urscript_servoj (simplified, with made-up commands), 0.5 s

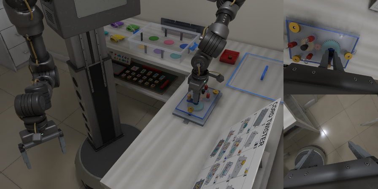R joints -12 -2 23 127 7 -100 -29, 333 -402 96, 23 -13 -97, -1 -99 13, 110. L joints 69 36 -108 103 -64 -22 -6, 424 255 63, 0 0 -100, 34 -94 0, 15. Torso joints 867. Base. Camera 953 -413 789, -63 44 -64, 60 80 -4
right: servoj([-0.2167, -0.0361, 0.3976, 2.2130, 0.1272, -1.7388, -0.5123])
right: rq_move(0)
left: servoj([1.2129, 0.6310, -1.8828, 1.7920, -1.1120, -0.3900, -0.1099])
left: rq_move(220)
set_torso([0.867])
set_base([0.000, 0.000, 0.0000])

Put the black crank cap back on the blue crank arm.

right: servoj([-0.2145, -0.0351, 0.3958, 2.2108, 0.1264, -1.7397, -0.5097])
left: servoj([1.1988, 0.6257, -1.8851, 1.7662, -1.0954, -0.3916, -0.1324])
left: rq_move(255)
set_base([0.000, 0.000, -0.0002])
